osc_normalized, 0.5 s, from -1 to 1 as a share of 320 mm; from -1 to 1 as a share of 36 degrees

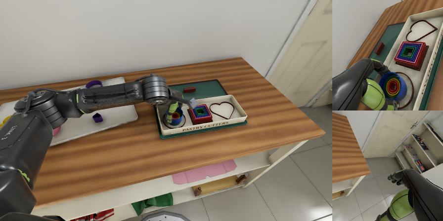R 329 -484 270, 1 0 -100, 87 -49 1, 96, tips 15 -12 123, 21 106 124, 4 106 125, -13 107 122, -28 104 102. L 497 50 52, 0 -2 -100, -97 26 0, 63, tips 15 -8 124, 24 -86 126, 7 -86 125, -10 -43 56, -22 -42 51. Base. Head 10 48. Camera 98 12 516, 66 12 -75, 17 -98 0

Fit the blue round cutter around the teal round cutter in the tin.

[0.000, 0.000, 0.000, 0.000, 0.000, 0.000, -1.00, 0.000, 0.000, 0.000, 0.000, 0.000, 0.000, 0.000, 0.000, 0.000, 0.000, 0.000, 0.000, 0.000, 0.000, 0.000, 0.000, 0.000, -0.036, 0.000, 0.000, 0.000, -0.01, 0.000, 0.000, 0.000, 0.000, 0.000, 0.000, 0.000, 0.000, 0.000, 0.000, 0.000, 0.000, 0.000, 0.000, 0.000, 0.000, 0.000, 0.000, 0.000, 0.000]
